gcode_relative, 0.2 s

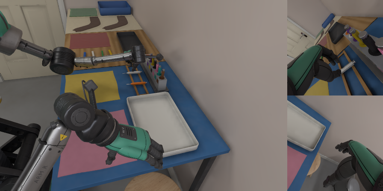R 516 -210 931, 0 0 -100, 100 0 0, 96, tips 15 -12 123, 21 106 124, 4 106 125, -13 107 122, -28 104 102. L 594 375 835, -11 30 -95, -4 -95 -30, 18, tips 15 -30 124, 24 -63 126, 7 -63 126, -10 -40 66, -22 -39 59. Base. Camera 478 -461 1349, 16 75 -64, 98 -17 5

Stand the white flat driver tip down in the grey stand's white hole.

T2 G91 G1 X1.6 Y0.6 Z-2.9 A0.2 B-0.4 C1.0 S17.9
